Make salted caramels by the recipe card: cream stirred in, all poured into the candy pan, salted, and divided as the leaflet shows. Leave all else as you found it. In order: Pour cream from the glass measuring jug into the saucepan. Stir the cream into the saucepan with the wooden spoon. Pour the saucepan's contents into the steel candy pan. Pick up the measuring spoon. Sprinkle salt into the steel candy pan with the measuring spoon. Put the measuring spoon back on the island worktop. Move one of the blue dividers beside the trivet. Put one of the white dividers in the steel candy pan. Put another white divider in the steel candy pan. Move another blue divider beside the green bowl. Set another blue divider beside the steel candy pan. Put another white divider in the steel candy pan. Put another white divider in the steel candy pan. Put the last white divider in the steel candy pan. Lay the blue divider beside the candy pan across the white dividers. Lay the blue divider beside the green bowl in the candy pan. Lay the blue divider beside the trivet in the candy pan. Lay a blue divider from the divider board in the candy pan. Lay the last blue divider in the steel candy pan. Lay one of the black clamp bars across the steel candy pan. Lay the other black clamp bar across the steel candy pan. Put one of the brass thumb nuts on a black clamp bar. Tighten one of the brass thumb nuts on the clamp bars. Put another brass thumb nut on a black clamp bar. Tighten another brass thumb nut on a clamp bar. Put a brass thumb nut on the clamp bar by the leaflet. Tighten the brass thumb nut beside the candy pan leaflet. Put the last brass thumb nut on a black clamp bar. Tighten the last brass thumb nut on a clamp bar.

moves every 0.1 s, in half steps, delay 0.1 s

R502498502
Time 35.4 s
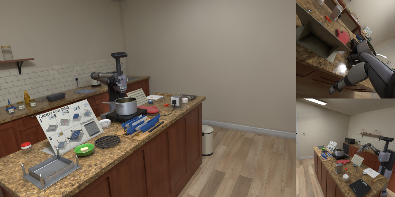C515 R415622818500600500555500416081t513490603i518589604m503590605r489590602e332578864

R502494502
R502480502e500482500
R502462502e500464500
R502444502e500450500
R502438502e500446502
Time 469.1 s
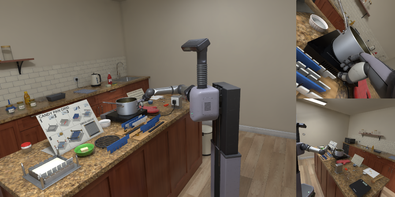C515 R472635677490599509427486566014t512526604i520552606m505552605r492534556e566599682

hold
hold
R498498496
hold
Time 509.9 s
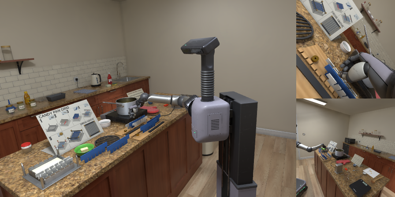C515 R460635635489599507414487549009t512529604i520551606m505550605r492533555e558606609

R548502594498518500500
R535500566500512500500
R518500536
R507498513502504500500
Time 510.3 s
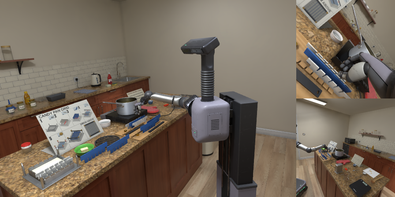C515 R468635652490599507420488558009t512529604i520551606m505550605r492533555e560607608

hold
hold
hold
hold
hold
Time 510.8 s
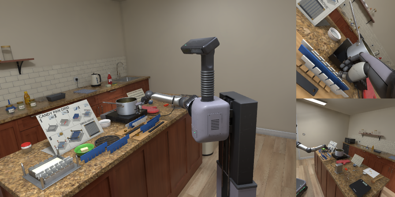C515 R469635654490599508421487560009t512529604i520551606m505550605r492533555e561607608

hold
R499498494
R497498494
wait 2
R500498498
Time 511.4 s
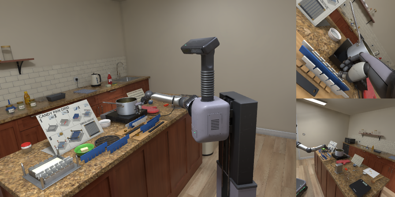C515 R469635653490599508421487559009t512529604i520551606m505550605r492533555e560607608

hold
R500502498
R500520498498500498500e498508498
R502540500
R502542500
R500534498
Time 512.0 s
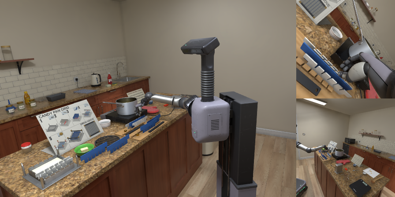C515 R469640654491599507421489560009t512529604i520551606m505550605r492533555e560608608

R500524498
R500520498
R500518498
R500516498
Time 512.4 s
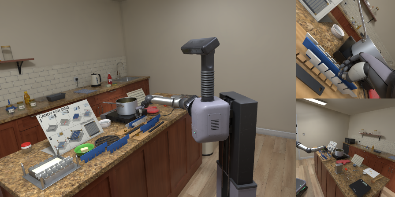C515 R469644654491599507421489560009t512529604i520551606m505550605r492533555e561609608

R500512498
hold
hold
hold
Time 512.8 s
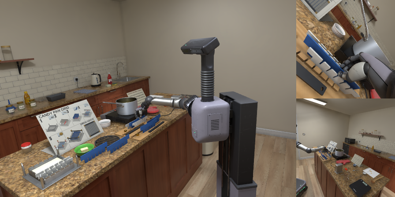C515 R469647654491599507421489560009t512529604i520551606m505550605r492533555e561609608

Rt500503500i500494499m500496500
Rt500504500
Rt500504500i500494500m500495500
Rt500504500i500496500m500495500
Rt501500500m500497500
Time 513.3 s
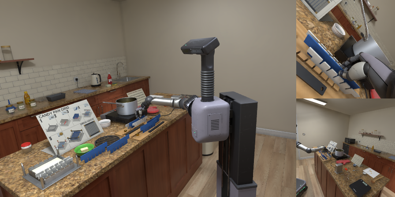C515 R469647654491599507421489560001t512532605i520545606m505546605r492533555e561609608

Rt502512495i499495497m500496497r500500499
Rt503525488i497490495m499491494r500500498
Rt504532481i496486492m499487491r500500497
Rt504529484
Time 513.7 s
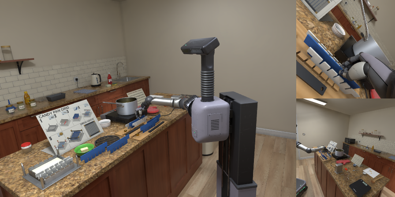C515 R469647654491599507421489560000t512534604i519544605m505545605r492533554e561609608

Ri496485492m499486491r500500498
Rm500486492r500500498
Rt505529484i495486493r500500498
R500496496
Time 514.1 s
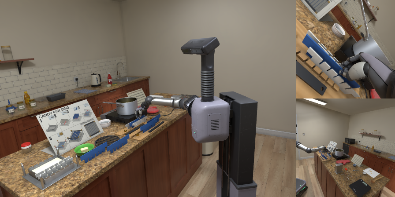C515 R469647654491599507421489560000t513534604i521543605m506544604r492534551e561609608

R500484496r500500498
R500466498
R500442498
R500424498i496485492r500501499
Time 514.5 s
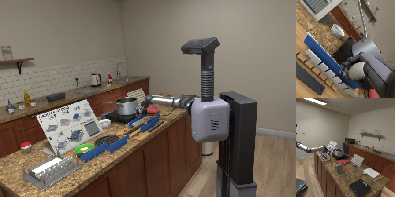C515 R469643654491599507421489560000t513535604i520544605m506545605r492534549e561609608

R500416496
R500420496
R500442498r500501499
R500466498
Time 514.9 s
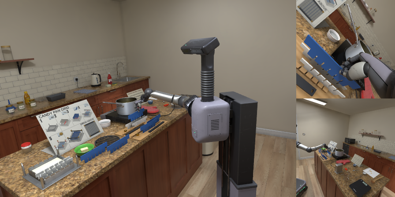C515 R469629654491599507420489560000t513535604i520544605m506545605r492535548e559606609

R500484498
hold
Rt504528484r500501499
hold
hold
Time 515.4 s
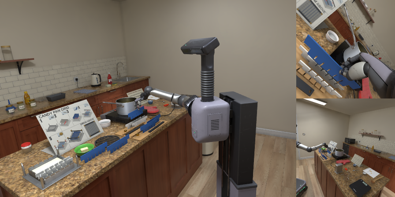C515 R469627654491599507421489560000t513535603i520544605m506545605r492536547e559605609

R484486458
R466476420
R454478388
R450486380
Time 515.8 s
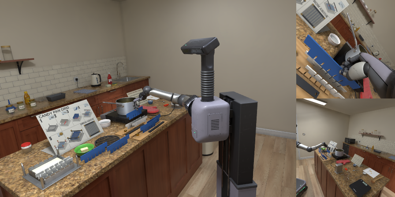C515 R465624645491599507421488560000t513535603i520544605m506545605r492536547e558604609

R450494380
R452498380
R452498380498500502500
R450498380
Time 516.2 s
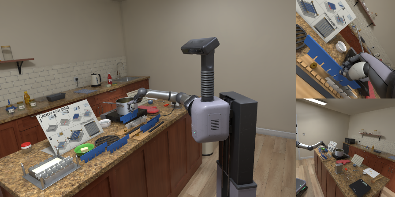C515 R456623624491599507421488560000t513535603i520544605m506545605r492536547e554598610

R450498380
R450498380
R452498380e432424477
R452498380e429422468
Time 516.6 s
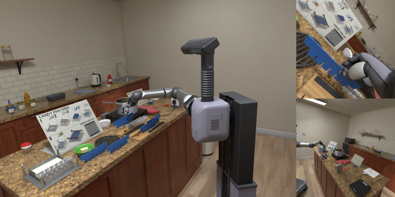C515 R447624603490599507421488560000t513535603i520544605m506545605r492536547e545588608

R452498380500498502500e424424458
R452498380e419432447
R450500380e418442439
R450500380498500502500e417456433
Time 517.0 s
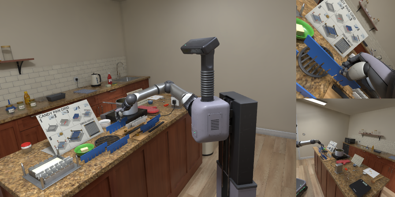C515 R438624581490599507421488559000t513535603i520544605m506545605r492536547e531574601

R452502380
R452502380
R452502380
R452502380500500502500
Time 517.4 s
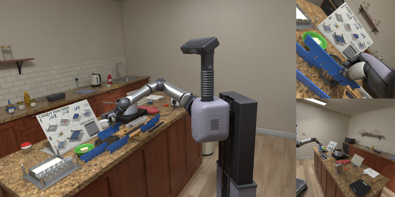C515 R429625560489599506421488560000t513535603i520544605m506545605r492536547e516566588

R452502380e434500406
R452504380e440508405
R452504380e444516400
R454506382e451520394
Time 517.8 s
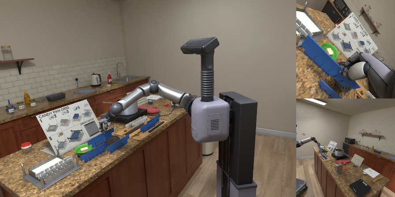C515 R420625539489599506421487560000t513535603i520544605m506545605r492536547e503565570

R458524389e457532395
R461548397e464546400
R467570414500500504500e469560410
R473580431
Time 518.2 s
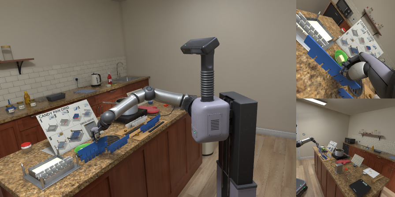C515 R412631519489599506421488560000t513535603i520544605m506545605r492536547e495571551

R485562456
R494534477
R501510492m498485491
hold
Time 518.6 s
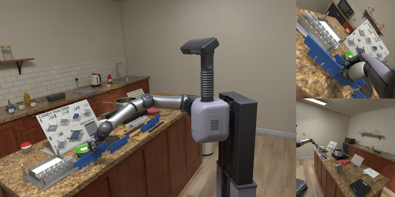C515 R409642512488599506421487560000t513535603i520544605m506545605r492536547e492580540

hold
hold
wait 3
R504496502
hold
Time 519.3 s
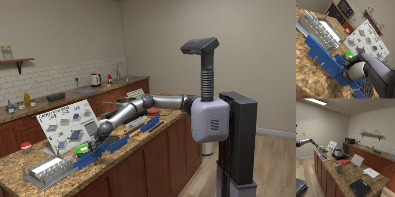C515 R409642512487599506421486560000t513535603i520544605m505544605r492536547e492580540

hold
hold
hold
R504520498500498500500
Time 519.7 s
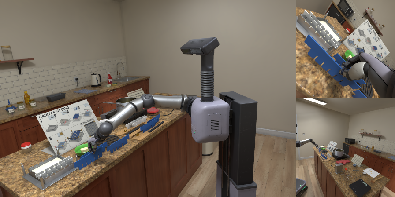C515 R409642512487599506421486560000t513535603i520544605m505544605r492536547e492580540

R506538497
R506536497
R504516498500498502500
hold
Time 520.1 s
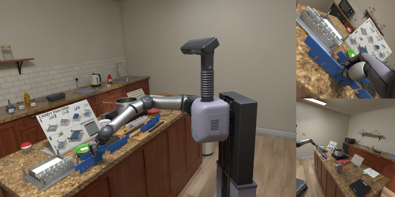C515 R410647512488599506421487559000t513535603i520544605m505544605r492536547e491582540

hold
hold
R502498498
R502502498
R502506498
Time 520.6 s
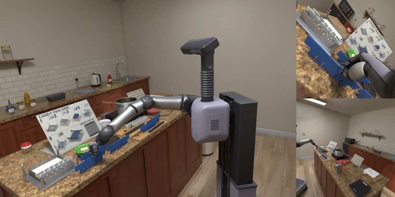C515 R410648512487599506420486559000t513535603i520544605m505544605r492536547e491582540

R502506498
R502504498
R502502498
hold
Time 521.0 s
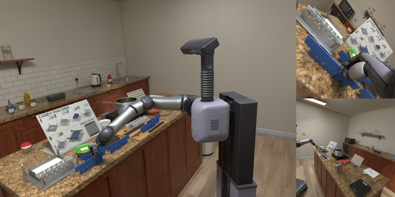C515 R410649512487599506420486559000t513535603i520544605m505544605r492536547e491583540

R502500498
R502500498
R502502498
hold
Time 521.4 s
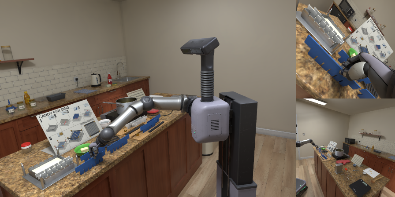C515 R410649512487599506420486559000t513535603i520544605m505544605r492536547e491583540

R502502498
hold
hold
R502498498t504527485
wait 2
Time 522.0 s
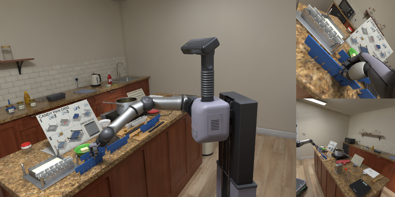C515 R410650512487599506420486559000t513535603i520544605m505544605r492536547e491583539

hold
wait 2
Rt502515494i498492497m499492496
Rt501500500i500499500m500499500
Rt500499500i500501500m500501500
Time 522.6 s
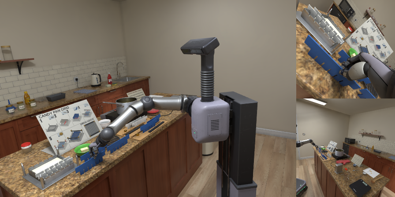C515 R410649512487599506420486559000t512534604i519544605m505545605r492536547e491583540

R502500500t500498500i500503500m500503500
Rt500497500i500504500m500504500
hold
Rm500502500r500499501
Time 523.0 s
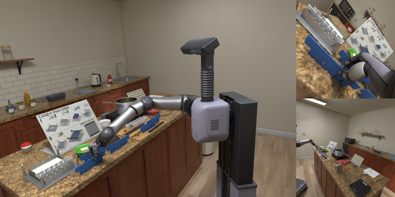C515 R410650512487599506420486559005t512531604i520548605m505548605r492536547e491583540

Ri500502500r500499504
Rt500499500m500501500r500498506
Rm500501500r500498505
Rt500499500r500499504
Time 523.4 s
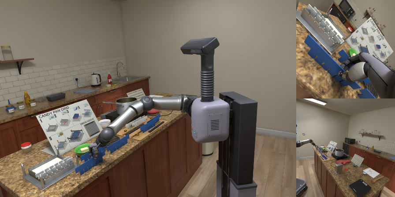C515 R410650512487599506420486559008t512529604i520550605m505550605r492534551e491583540

Rr500500503
hold
hold
hold
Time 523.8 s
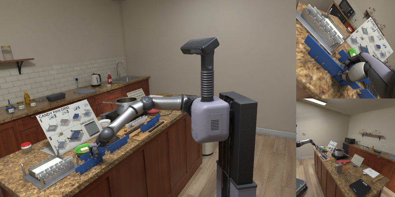C515 R410650512487599506420486559009t512529604i520550605m505550605r492534555e491583540

hold
R502486498t500497500i500502500m500502500
R504472500
R508450515
R515438534
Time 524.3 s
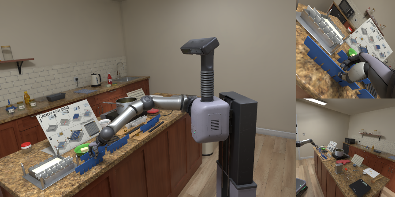C515 R410648512487599506420486559012t512527604i520552605m505552605r492534555e491582540

R523448567500498500500
R532470594502498498500e522460593
R539488611502498498500e529472606
R538492615
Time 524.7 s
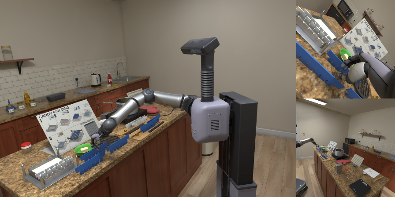C515 R413639522487599506420486558014t512526604i520552605m505552605r492534555e494573551

R540494615500496500500
R540494615
R540494615500496498500
R540494615502498498500e559498591
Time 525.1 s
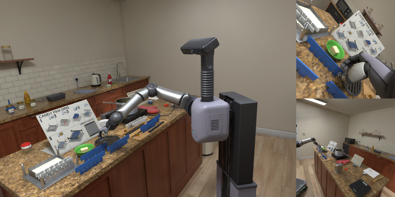C515 R420638544487599506419485556014t512526604i520552605m505552605r492534555e501569570

R540494615502498498500
R540494615502498500500
R538492615502496500500
R540494615
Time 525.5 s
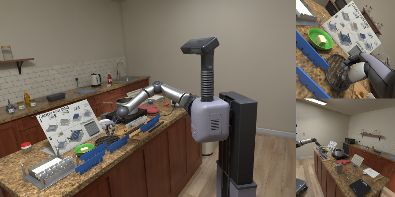C515 R426638565487599507418486555014t512526604i520552605m505552605r492534555e512569586

R540494615
R540494615500498498500e576538562
R538494615502496498500
R538494615
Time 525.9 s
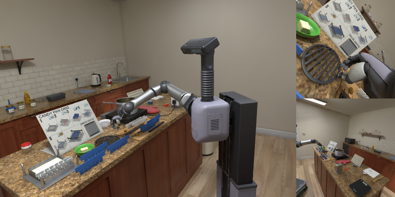C515 R433637586487599507417485553014t512526604i520552605m505552605r492534555e526573598

R538494615502498500500
R538494615502498500500
R538494615
R538494615502498500500
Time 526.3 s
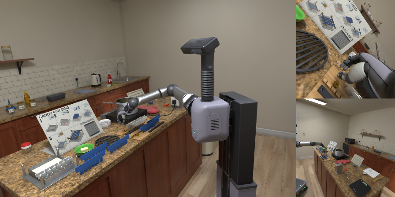C515 R440636607487599507416485551014t512526604i520552605m505552605r492534555e539582606

R537494610500496500500
R534496600
R525496571502498500500
R514496538
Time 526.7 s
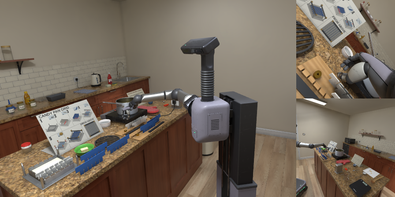C515 R446635628487599507414485550014t512526604i520552605m505552605r492534555e547591609

R507498513
hold
R500498498
hold
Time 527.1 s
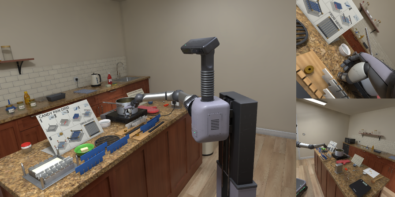C515 R448635633487599508414485549014t512526604i520552605m505552605r492534555e549593609

hold
hold
hold
R498498496
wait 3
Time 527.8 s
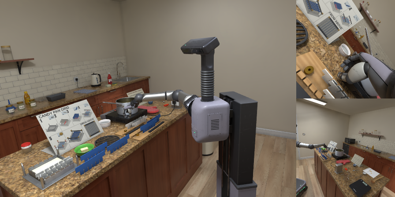C515 R448635633487599508414485549014t512526604i520552605m505552605r492534555e549593609

R500520498
R498540498
R498548498
R500540498498500500500
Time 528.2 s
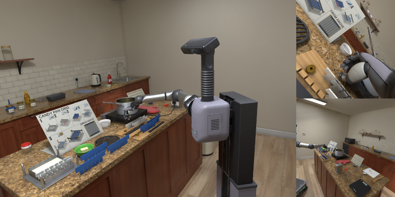C515 R447639633487599508414485549014t512526604i520552605m505552605r492534555e548593609

R500532498
R500524498
R500524498
R500524498
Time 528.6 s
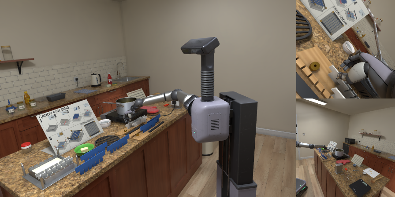C515 R447645633487599507414486550014t512526604i520552605m505552605r492534555e547591609

R500524498
R502522498
R502514498
hold
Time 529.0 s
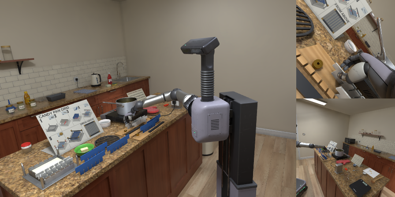C515 R447650633487599507414486550014t512526604i520552605m505552605r492534555e545590609

hold
hold
Rt500503500i500496500m500496500
Rt500504500i500495500m500495500
Ri500495500m500495500
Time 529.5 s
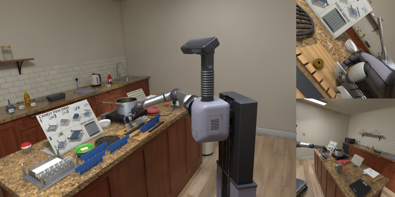C515 R447650633487599507414486550011t512527604i520550605m505550605r492534555e545590608

Rt500503500i500495500m500495500
Rt500503500i500495500m500495500
Rt500503501i500495500m500495500
Ri500497500
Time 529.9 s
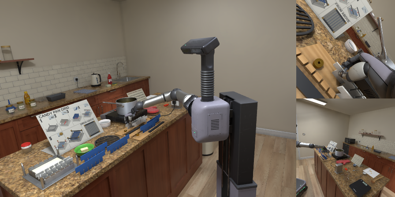C515 R447650633487599507414486550002t512530604i520545606m505544605r492534555e545590608

Rt501511496i498494497m499495497
R500498498t503523488i497489494m499491493r500500498
R500486498t505531481i496485491m499487490
R500466496t504529483i496485492m498487492r500500498
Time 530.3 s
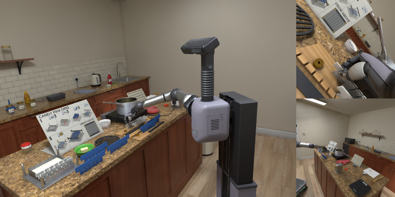C515 R447650633487599507414486550000t513533604i520543605m506543604r492534554e545590608

R500440496t504529484i495484493m498485492r500500498
R500422496r500500498
R500414498r500500498
R502420498
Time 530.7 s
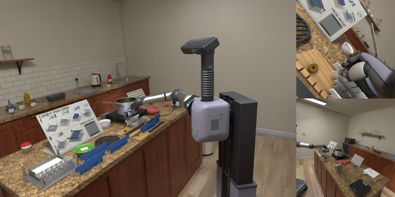C515 R447640633487599507414486550000t512533603i521542605m505543605r492534552e547592609

R502442498m499484490r500500498
R500466498
R500484498
Rr500501498
